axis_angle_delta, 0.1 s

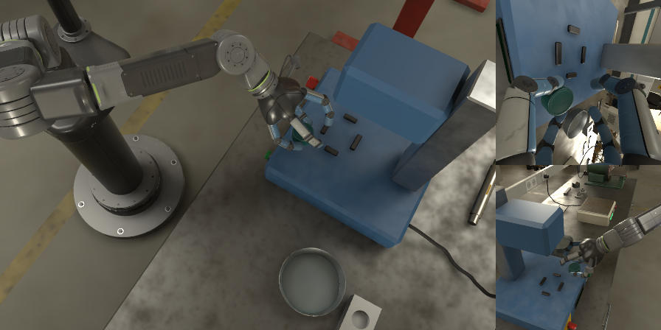R 670 155 144, 73 10 -68, 56 -64 52, 62, tips 0 -42 146, 36 0 146, 0 36 146, -40 1 147. Camera 755 -253 945, -19 32 -93, 85 52 1

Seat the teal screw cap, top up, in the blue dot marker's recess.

position: -0.5 4.8 0.0; rotation: 0.00 0.00 1.00 1.5; gripper: 4.7; thumb: 0.0 0.4 -0.1; index: -0.1 0.0 0.0; middle: 0.0 -0.1 0.0; ring: 0.4 -0.3 -0.1
